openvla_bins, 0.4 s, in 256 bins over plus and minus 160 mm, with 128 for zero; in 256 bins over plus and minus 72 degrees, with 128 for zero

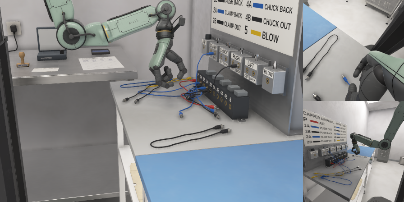R 91 -64 1322, 57 80 19, -76 60 -24, 10, tips 22 36 129, 23 77 131, 8 52 90, -13 48 80. Base. Camera 477, -1 -95 -32

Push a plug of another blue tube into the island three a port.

127 167 145 125 121 147 22 128 128 128 128 128 128 128 128 128 128 128 128 128 128 128
